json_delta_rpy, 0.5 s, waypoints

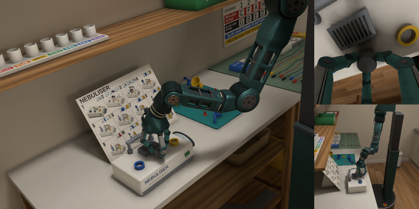R 258 432 109, 0 0 -100, -67 -75 0, 35, tips 0 -26 153, 23 13 153, -22 13 153. Base. Camera -642 886 827, 78 -41 -47, -52 -84 -13

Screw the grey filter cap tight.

{"arm": {"position": {"x": 0.0, "y": -0.3, "z": -1.1}, "rotation": {"roll": -0.2, "pitch": 0.4, "yaw": -27.5}, "grip": 0.12, "thumb": {"thumb_x": 0.0, "thumb_y": 9.0, "thumb_z": -3.8}, "index": {"index_x": -11.5, "index_y": -6.8, "index_z": -5.4}, "middle": {"middle_x": 12.5, "middle_y": -7.0, "middle_z": -6.1}}}
